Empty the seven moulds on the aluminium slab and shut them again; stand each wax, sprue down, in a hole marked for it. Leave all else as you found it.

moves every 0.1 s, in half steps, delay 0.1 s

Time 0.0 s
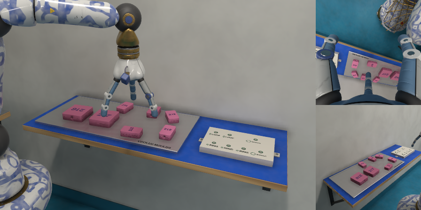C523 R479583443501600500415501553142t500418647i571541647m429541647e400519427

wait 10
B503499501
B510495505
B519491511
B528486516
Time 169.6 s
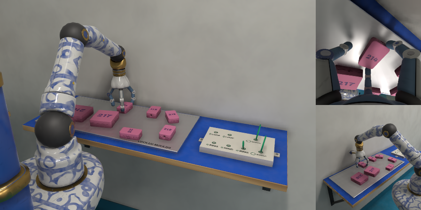C523 R458636572505600498592495462090t500450647i548527646m452526646e428543503

Rt500507496i496498500m505499500
Rt500503503i485492499m515492499
Rt500509503i473485496m527486496
Rt500516499i465482492m535482492
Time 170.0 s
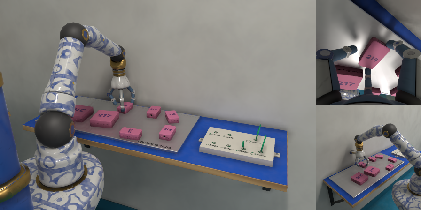C523 R458636572505600498592495462082t500463642i548526646m452526646e428543503

Rm534485492
hold
R500500500499500498500
R500500500497500493500m534491492
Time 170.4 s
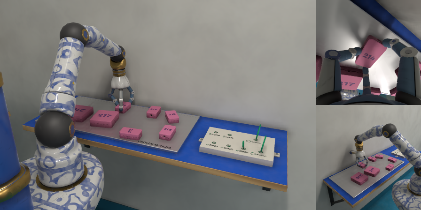C523 R458636572505600498592495462068t500473642i547517646m453517646e428543503

R500500500495500487500
R502502499494498485500
R506504498494500485500
R509506496494500485500t500504499
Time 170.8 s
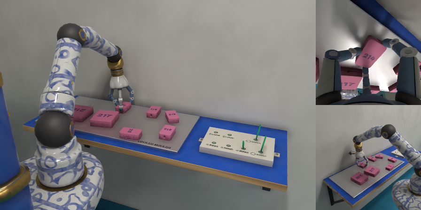C523 R458636572513599495592487463068t500474642i546517646m453517646e424544504

R509506496495500487500
R509504496494500485500m535492492
R506500498495500487500
R500496500494500491500
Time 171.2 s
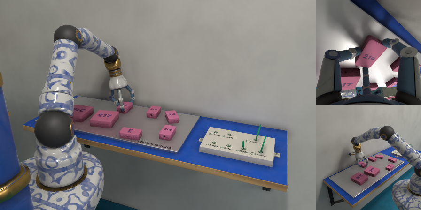C523 R460636571522597491590476463068t500474642i547517646m453517646e421546506

R498492501
hold
R497496499t500505498
hold
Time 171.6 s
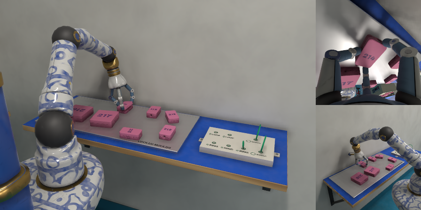C523 R460635571526596489589472464068t500473643i547517646m453517646e419547506

hold
R500498500501500502500t500503499i469494493m531494494
Rt500497501i477499497m523499497
Rt500493502i482502498m518502498
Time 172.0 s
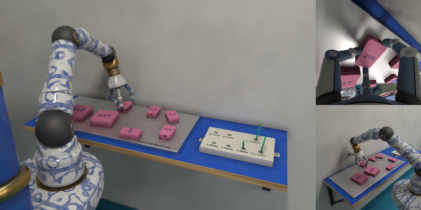C523 R460635571525596489589472464068t500473643i547517646m453517646e419546506

R500500500t500491502i486504499m514505499
Rt500491502i490504500m510504500
Rt500492501i492503500m508503500
Rt500494501i494503500m506502500
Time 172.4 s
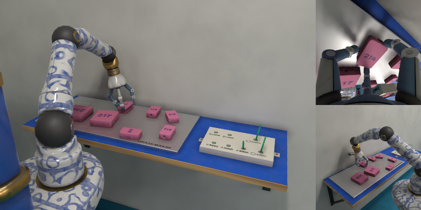C523 R460635571525596490589473464077t500464645i547521646m452522646e419546506

Rt500495501i494503500m506502500
Ri495502500m505502500
Rt500498500i496502500m505501500
R498494501503500507500t500498500m504501500
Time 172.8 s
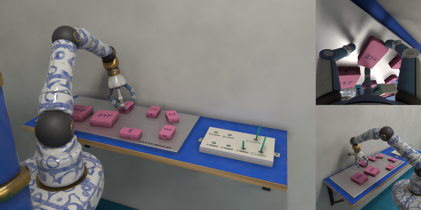C523 R460635571525596490589473464084t500457646i548524646m452525646e419546506

R496486501507500519500
R494478502512502532500
R493470503518502540500
R489468504519500542500i496500500
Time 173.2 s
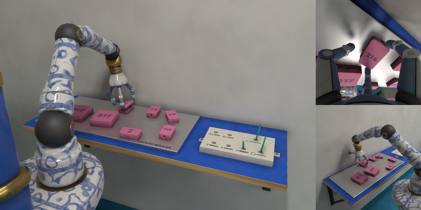C523 R459632572512599495592486462086t500456646i548525646m452526646e424544504

R485472506515500539500m504500500
R480480510512500530500
R477486511507500519500
R481490507504500509500
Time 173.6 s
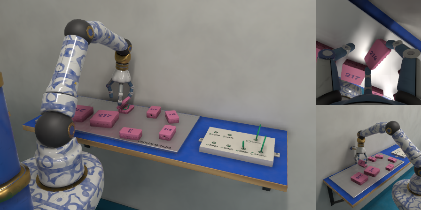C523 R455627573486599506591515463087t500456646i548526646m451526646e433540499

hold
hold
hold
hold
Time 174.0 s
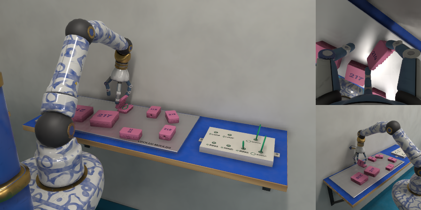C523 R452626574482598507591520463087t500456646i548526646m451526646e434540499

hold
R483504507494500485500
R466510513489500472500
R459518516488500468500
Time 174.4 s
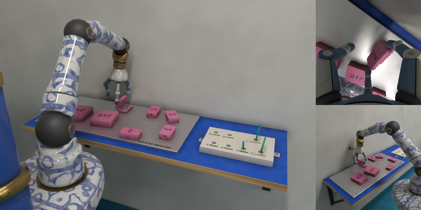C523 R450627575488599505592512462087t500456646i548526646m451526646e432540499

R466524513489500472500
R472526511497500493500
R481526507506500515500
R493526503514500535500
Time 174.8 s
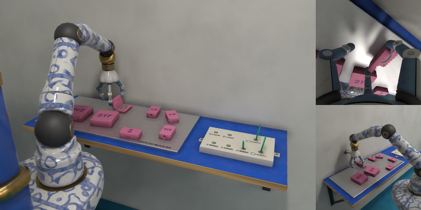C523 R443631578500600500592500462087t500456646i548526646m452526646e423544504

R497524499518500545500
R504516499518500540500
R504510499514500529500
R502506499507500517500
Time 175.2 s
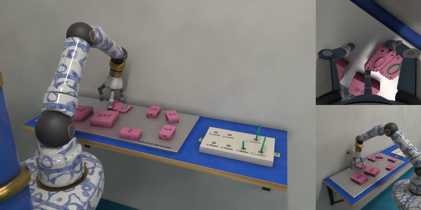C523 R442636578473596511589529464087t500456646i548526646m451526646e433543502

R502502499503500507500
hold
hold
hold
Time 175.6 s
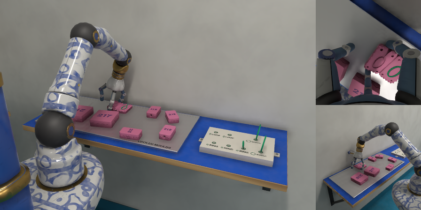C523 R442636578468594513587534465087t500456646i548526646m451526646e437543501

R500498500t500498500i497500500m503500500
R500492500t500492501i501502501m500502501
R500470500t500485500i505504500m496504500
R500452500t500485500i506505500m495505500
R500462500m495504500
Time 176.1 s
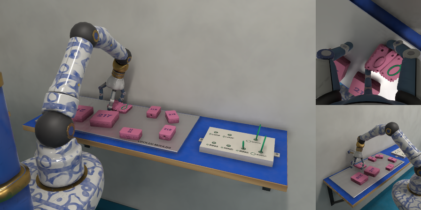C523 R442635578468594513587534465092t500451647i549527647m450527647e437542501

R500486500t500495500m497502500
hold
hold
hold
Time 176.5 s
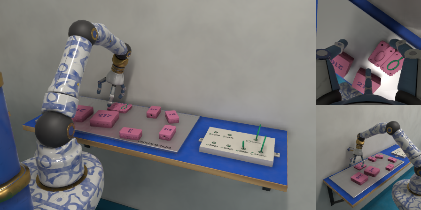C523 R442629578468594513587534465109t500438647i554531647m446531647e436541499

R512492493505476491500t500505500i499499500m501499500
R522484485511450483500t500510500i494496500m506497500
R525488482514436480500t500513500i490494500m510494500
R526498483513430478500t500509500i489494500m510494500
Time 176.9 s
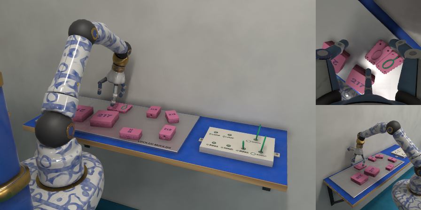C523 R445627577472595511594530482104t500442647i553530647m447531647e437540498

R526504483511426479500i489494500m510494500
R522506485507424480500t500502500i489494496m510494497
R524508484505424479500t500503500i489494493m510494494
R524510484503424480500t500507498i489494489m510494490
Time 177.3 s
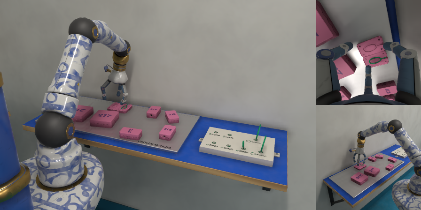C523 R450628573483598507592514537078t500451647i540523646m459523646e438539496

R523512482502424482500t500511493i490494490m511494489
R523516482500426483500t500512490i491495493m510494492
R524528484499434486500t500512488i497499496m508496495
R520534486497448488500t500510492i498499498m502499498
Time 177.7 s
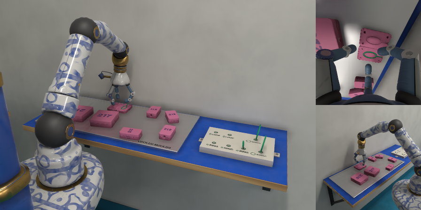C523 R456631569495600502558501581050t500462640i526515634m473516634e439538496

R513524490498472494500t500507496i498499499m502499499
R503508497499490498500t500503501i499499500
Rt500497504i494496497m507496497
Rt500493503i499499500m501499500
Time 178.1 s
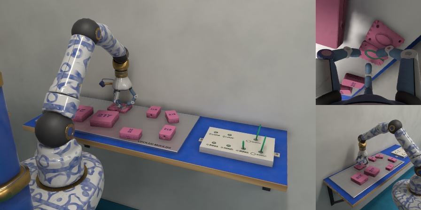C523 R459636567500600500536500593039t500472633i524514632m477514632e440539496

Rt500500498
hold
R499500498t500504497
R499504498t500504499
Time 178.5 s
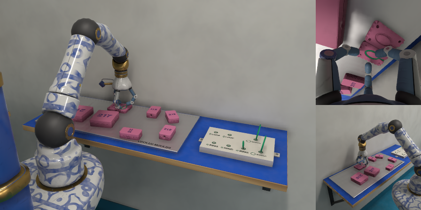C523 R459636567500600500536500593038t500470634i522513632m478512632e440539496

R500508500500502500500
R502512499
R502512499
R500510500
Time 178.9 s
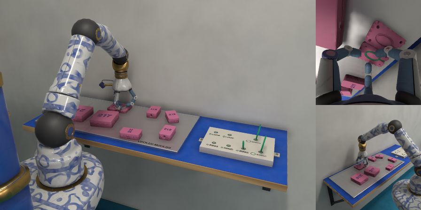C523 R459637567500600500537500593035t500474633i522513632m478513632e440540497

R500510500
R500510500
R500510500
R500508500
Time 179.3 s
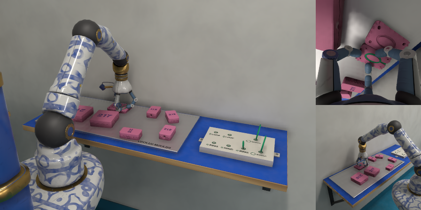C523 R459640567500600500537500593035t500474633i522513632m478513632e440540498

R500500500
Ri500500501m499501501
hold
hold
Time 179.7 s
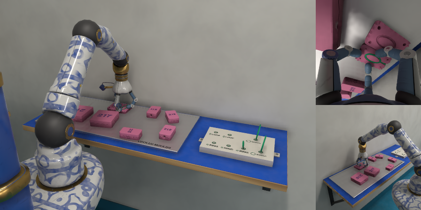C523 R459640567500600500537500593035t500474633i522513632m478513632e440540498

R500500500
hold
Rt500504500i496498500m503498500
R500502500498500501500t500510500i492495500m508495500
Rt500501500i499499500m501499500
Rt500501499i498499499m502499499
Rt500500499i498499499m502499499
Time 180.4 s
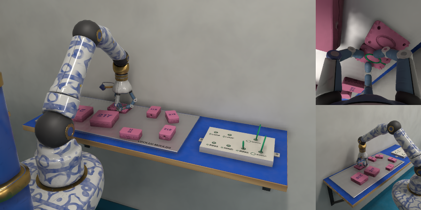C523 R459640567500600500537500593025t500480633i518510633m481510633e440541498

hold
hold
R499500498
hold
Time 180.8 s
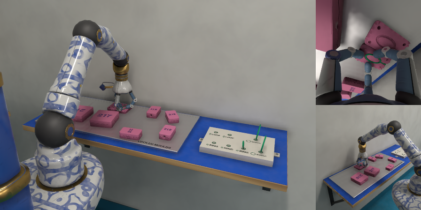C523 R459640567500600500537501593025t500480632i518510632m481510632e440541498

R500500500
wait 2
R500498500
hold
R500498500
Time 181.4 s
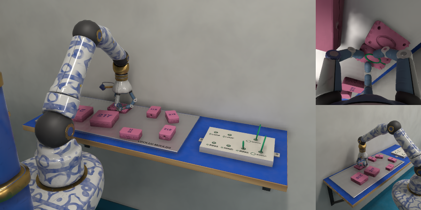C523 R459640567500600499537501593025t500480632i518510632m481510632e440541498

R500494500
R500490500502500499500
R500484500
R500478500
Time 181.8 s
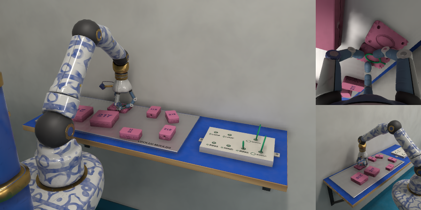C523 R459638567500600500537500593025t500480632i518510632m481510632e440540497

R500472500
R500474500
R500484500
hold
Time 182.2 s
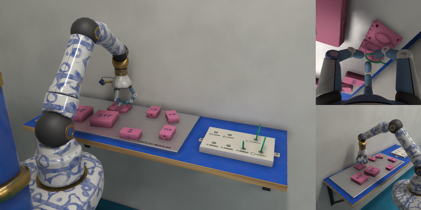C523 R459633567500600500537500593025t500480632i518510632m481510632e439538496

hold
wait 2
R515476490499498498500
R534452478497494497500
R560446461491486488500
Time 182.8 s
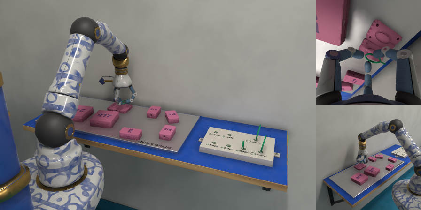C523 R460631566501600500537500593025t500480632i518510632m481510632e440537494

R582452451486476480500
R595462441482466475500
R602470436476462471500
R605476433470458469500
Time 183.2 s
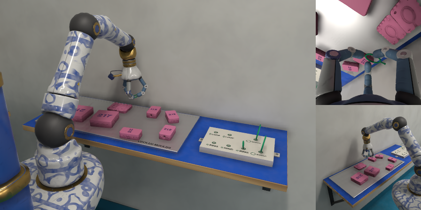C523 R477620556514599493521505598025t500480632i518510632m481510632e441534489

R604482436467458470500
R605486433463458472500
R607490432460460470500
R607492434457462472500
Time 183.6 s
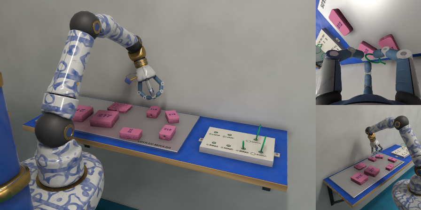C523 R500616541539590479494526596025t500480632i518510632m481510632e442532487

R606496435454464475500
R606500435452466476500
R607502432450466477500
R607504432449470479500
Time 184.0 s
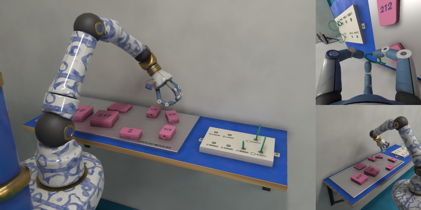C523 R524614527561571465477558578025t500480632i518510632m481510632e445534489

R607506432447472480500
R607512432447476480500
R605516433448480482500
R604522436451484485500
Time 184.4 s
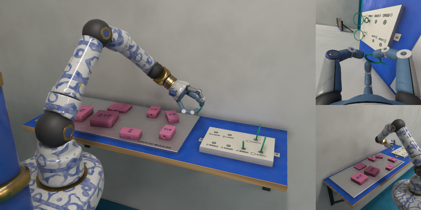C523 R548615512578546456475586545025t500480632i518510632m481510632e450541494

R598528438456486487500
R577538450470490490500
R553542464485494495500
R528528483
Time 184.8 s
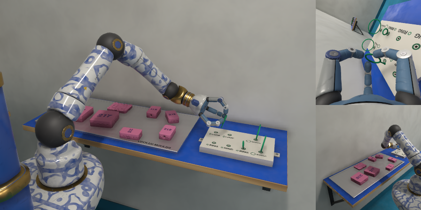C523 R568620499585524453481597515025t500480632i518510632m481510632e460553500

R509510494
hold
hold
hold
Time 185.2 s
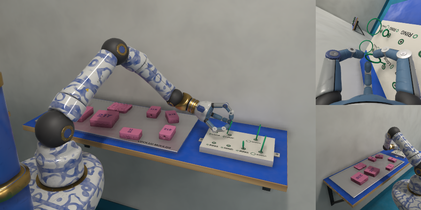C523 R572623497585523453481597513025t500480632i518510632m481510632e462556501

hold
R501502502
R510508513
R520514524
R516514519
R507508506
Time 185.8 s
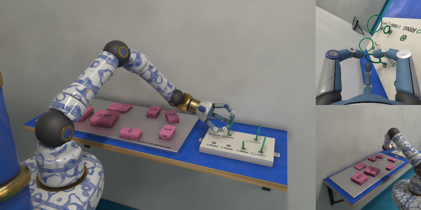C523 R574625500585523453481597513025t500480632i518510632m481510632e464559502

R502504499
hold
hold
hold
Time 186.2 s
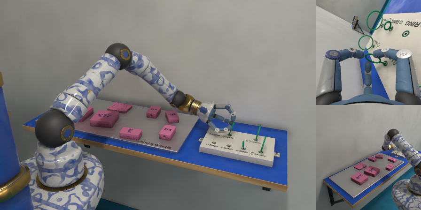C523 R575626501586523453481597513025t500480632i518510632m481510632e465561503

hold
R502500499
R502502499
R501504497
R501504497
R502504499
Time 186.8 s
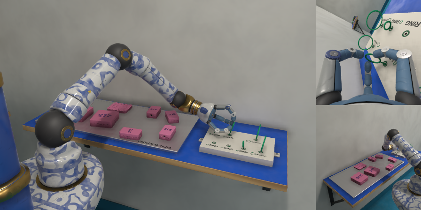C523 R575627500586523454481597513025t500480632i518510632m481510632e465561503

hold
R500502500
hold
hold
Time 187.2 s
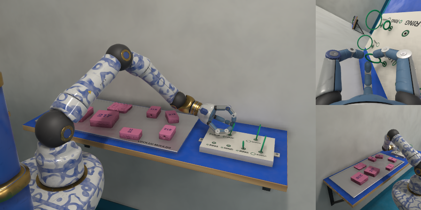C523 R575627500586523454481597513025t500480632i518510632m481510632e465562503

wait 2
R497500503
R491502506501500504500
R491502506502500506500
R493502503503500507500
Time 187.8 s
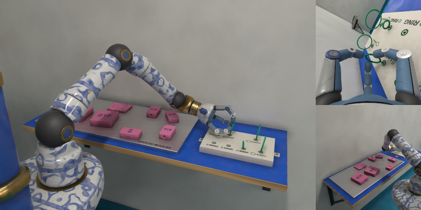C523 R575628501585524454480597513025t500480632i518510632m481510632e465561503

R496502501504500509500
R498502501506500509500i498500499m502500499
hold
hold
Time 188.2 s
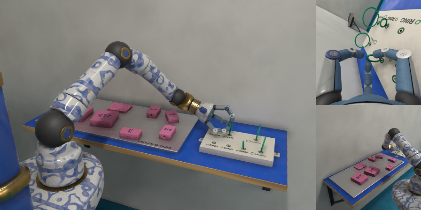C523 R574628502584529454475596515024t500480632i518509632m481510632e465559501

hold
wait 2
Rt500499500i499500499m501501499
Rt500496501i502502500m498502500
Rt500494501i504503500m496503500
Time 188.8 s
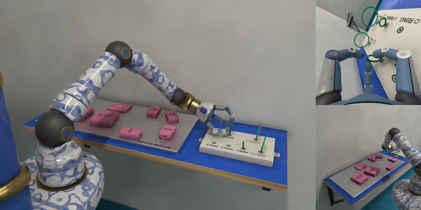C523 R574629502584531455474595516025t500480632i518510632m481510632e465559501

hold
hold
hold
hold
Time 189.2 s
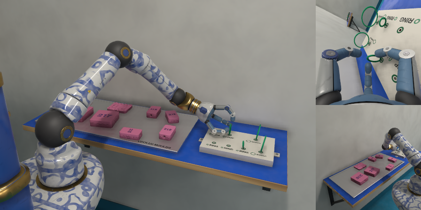C523 R574629502584531455474595516035t500475633i522512632m478513632e465559501

R498500501
R491496504
R482490509
R468484517
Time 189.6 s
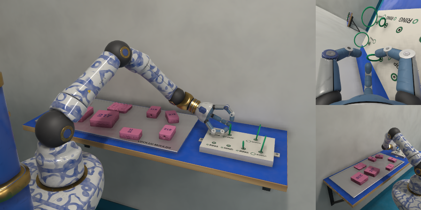C523 R573628502584531455474595516035t500474633i522512632m478513632e465558501

R458478525
R469484519
R488494507
hold
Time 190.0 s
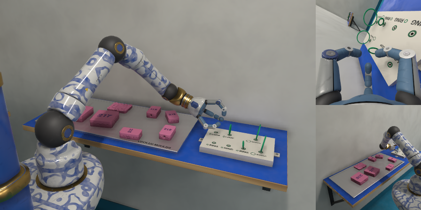C523 R566625506584531455474595516035t500474633i522512632m478513632e460554501

hold
hold
hold
hold
R483478511501500502500t500497500i503502500m498502500e492482490
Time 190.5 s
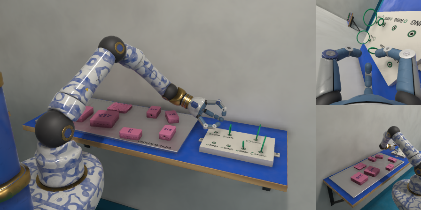C523 R565625506584531455474595516035t500474633i522512632m478513632e460554501

R460456524501500504500t500492502i507505503m493504503e478464483
R432452540504500509500t500490506i512507509m488507509
R413460553506500515500t500484513i514508513m486508513
R399468561508498520500t500483511i513507509m488507509
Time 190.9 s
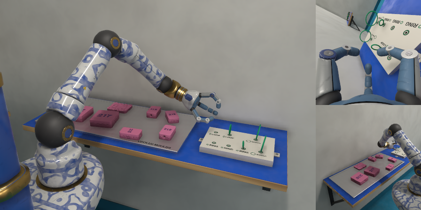C523 R557618511583534456470594518049t500468635i528516636m472516636e455548498

R394474565509498524500t500481507i515509506m485509506
R393480566510498526500t500482502i516509502m484509502
R393486566510498526500t500485500i514508501m485509501
R393488566512498525500i509505500m491505500
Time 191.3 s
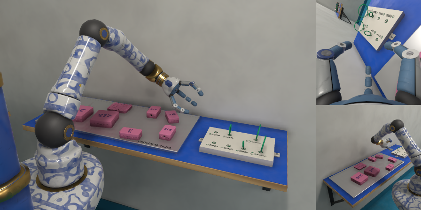C523 R534613524577551460455586523092t500445647i547527646m454527646e446539494

R391490568513498527500
R393494566511498528500
R393498566511498528500
R391500566513498527500
